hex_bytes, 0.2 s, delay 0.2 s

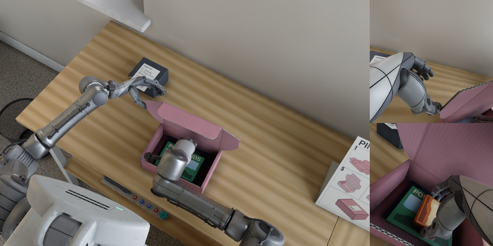R 15 1279 588, -6 100 4, 44 -1 90, 69, tips 11 7 134, 25 92 135, 6 93 134, -12 93 132. L -71 1191 777, 77 51 -38, -44 0 -90, 64, tips 12 -11 134, 25 -91 136, 7 -91 135, -11 -92 131. Base. Camera 1323, 2 87 50, 100 -3 0

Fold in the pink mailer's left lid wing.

80080080080080080079D8008008008008008008008008008008008008579298808008008005F8800800800800800800800800800800800800800800800
